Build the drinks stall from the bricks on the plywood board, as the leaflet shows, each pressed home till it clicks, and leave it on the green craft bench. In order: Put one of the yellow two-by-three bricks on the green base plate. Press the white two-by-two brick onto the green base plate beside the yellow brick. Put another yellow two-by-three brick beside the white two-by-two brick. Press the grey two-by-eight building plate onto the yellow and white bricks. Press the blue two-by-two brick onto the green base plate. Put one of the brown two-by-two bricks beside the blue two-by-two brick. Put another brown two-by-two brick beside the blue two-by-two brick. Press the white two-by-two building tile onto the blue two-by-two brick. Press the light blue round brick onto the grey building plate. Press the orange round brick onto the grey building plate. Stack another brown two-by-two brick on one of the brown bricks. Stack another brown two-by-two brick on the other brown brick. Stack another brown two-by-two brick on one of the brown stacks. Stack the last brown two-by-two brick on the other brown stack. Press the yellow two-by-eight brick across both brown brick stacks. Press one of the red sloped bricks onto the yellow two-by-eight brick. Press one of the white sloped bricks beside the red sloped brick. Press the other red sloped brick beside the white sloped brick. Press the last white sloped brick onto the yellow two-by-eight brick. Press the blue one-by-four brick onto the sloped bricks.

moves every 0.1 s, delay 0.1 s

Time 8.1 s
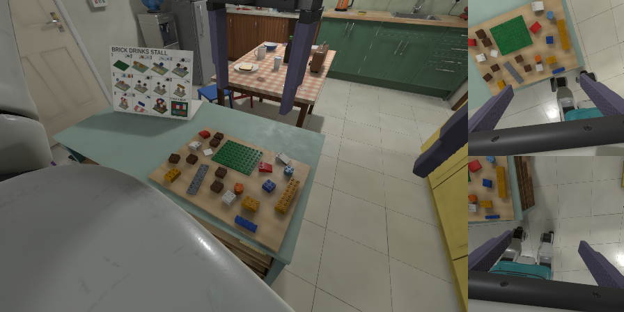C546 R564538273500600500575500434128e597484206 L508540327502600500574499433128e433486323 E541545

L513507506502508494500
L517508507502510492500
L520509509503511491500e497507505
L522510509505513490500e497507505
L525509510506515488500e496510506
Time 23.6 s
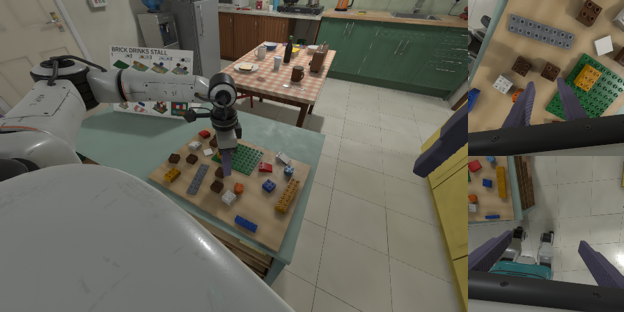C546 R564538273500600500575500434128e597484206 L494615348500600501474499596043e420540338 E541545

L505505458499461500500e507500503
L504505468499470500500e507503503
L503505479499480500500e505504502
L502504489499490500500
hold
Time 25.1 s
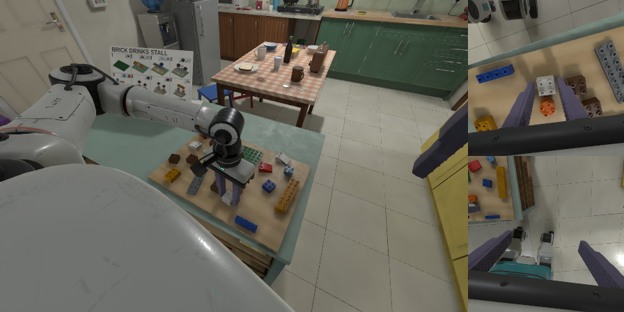C546 R564538273500600500575500434128e597484206 L497623327500600500420500560043e424543339 E541545

hold
hold
L500500500500500500477
hold
hold
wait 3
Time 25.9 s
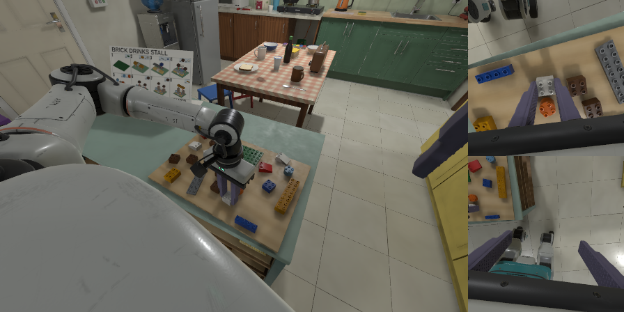C546 R564538273500600500575500434128e597484206 L497623327500600500420500560031e424543339 E541545

L500497500
L500492500
L500486502500502499500
L500479505500505500500
L501479513500513500500
L503486522500523500500
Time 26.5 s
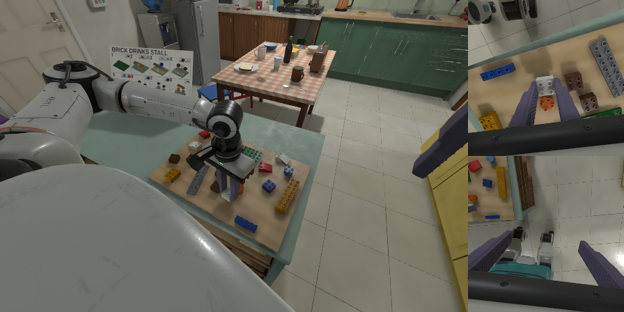C546 R564538273500600500575500434128e597484206 L496617328500600500422500563031e423541339 E541545

L503494530500531500500
L504498535500536500500
L504500537500539500500
L504500538501540500500e507497503
L504500538501540500500e508497503
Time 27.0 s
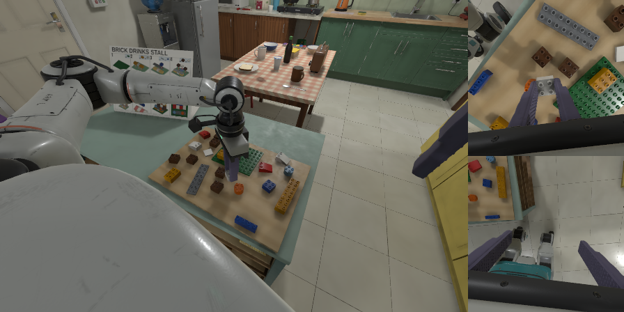C546 R564538273500600500575500434128e597484206 L498613344500600499470501595031e424540339 E541545

L504500538501539500500e511498504
L503501535501536500500
L503501530501531500500
L502504521500523500500
L501510511500513500500
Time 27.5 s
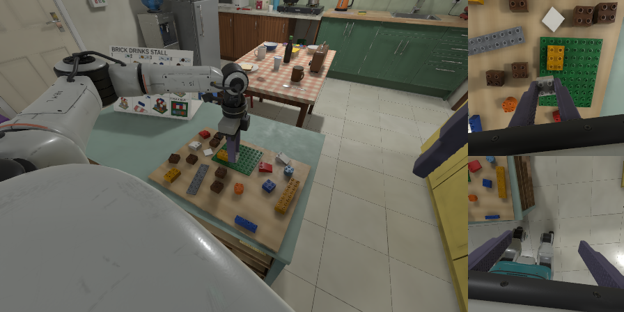C546 R564538273500600500575500434128e597484206 L500614364500600500537500593031e429539341 E541545

L501513505501505500500
L500512502
L500508500
hold
hold
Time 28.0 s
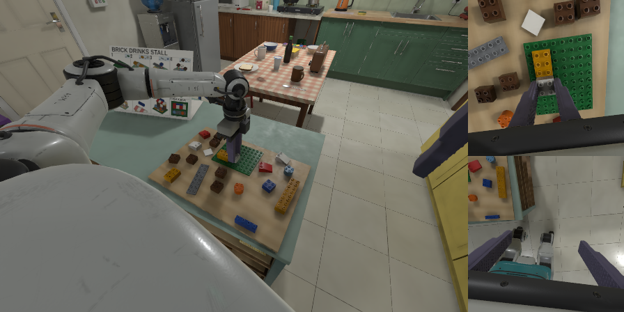C546 R564538273500600500575500434128e597484206 L500619367500600500548500588031e431541342 E541545

hold
L499501501
L499503501
L499504500
L499503500
L500502501
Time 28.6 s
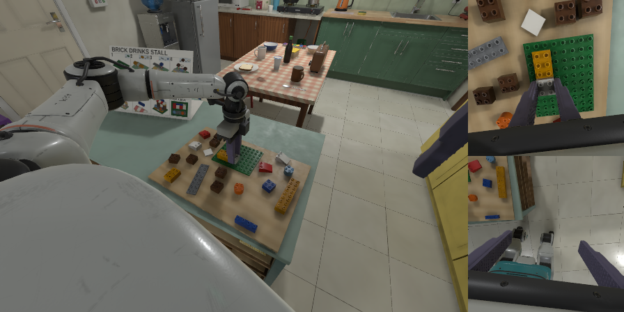C546 R564538273500600500575500434128e597484206 L500620367500600500548500588031e431541342 E541545

hold
L500501500
L499501499
L499504499
L500507500
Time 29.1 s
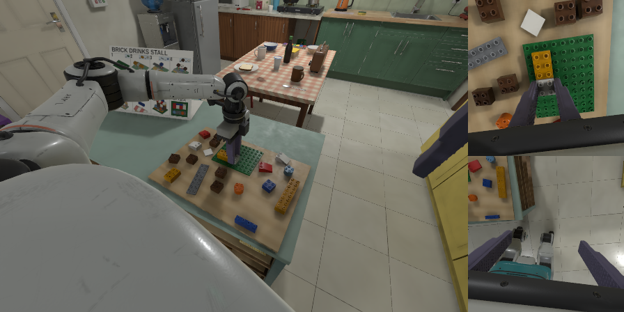C546 R564538273500600500575500434128e597484206 L500621367500600500548500588031e430541342 E541545

L500509500
L500511500
L500509500
hold
L500505500
L500502500
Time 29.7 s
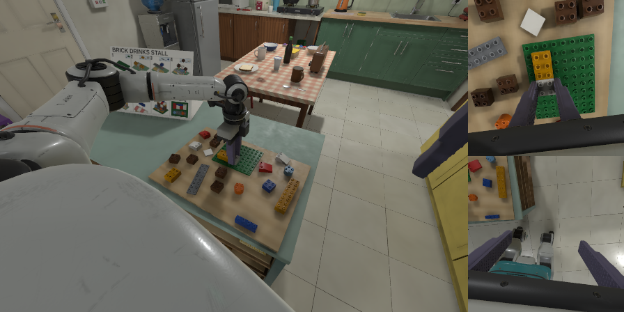C545 R564538273500600500575500434128e597484207 L500622368500600500548500588031e431542342 E541545

L500501500
hold
hold
L500501500500500500512
hold
hold
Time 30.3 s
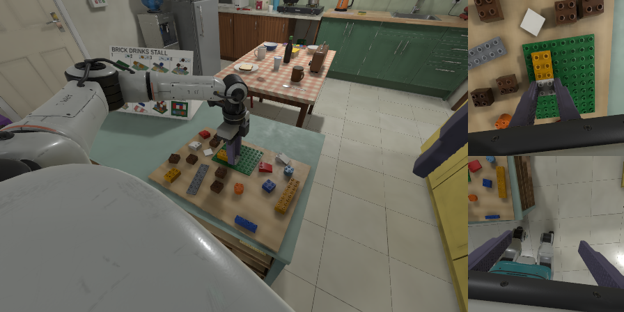C546 R564538273500600500575500434128e597484206 L500622367500600500548500588031e431542342 E541545

hold
hold
hold
L500497500
L500493500
L499487500
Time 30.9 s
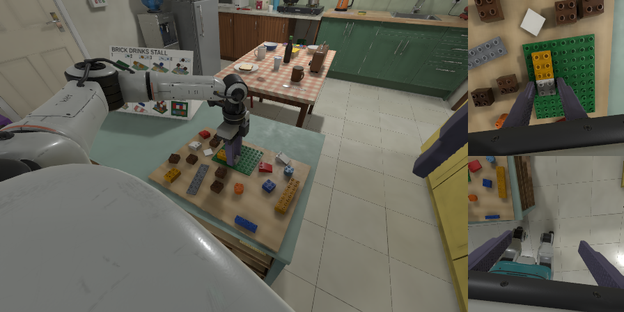C546 R564538273500600500575500434128e597484206 L500621367500600500548500588043e431542341 E541545

L499483500499499500500
L493484498499494500500
L483490494500486500500
L471496490500476500500
L460499487500466500500
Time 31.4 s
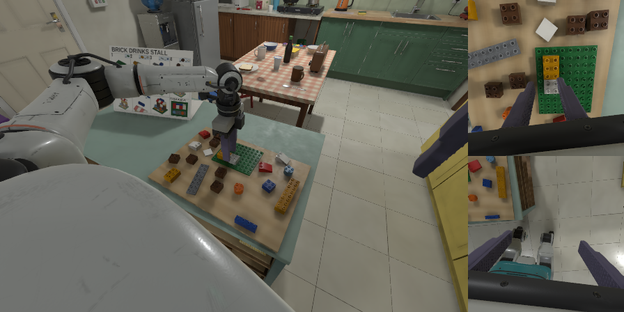C546 R564538273500600500575500434128e597484206 L495614365500600500534500594043e426539340 E541545

L452501484500461500500
L450501483500458500500
L450500483499457500500
L450501483499457500500
L450503483499459500500
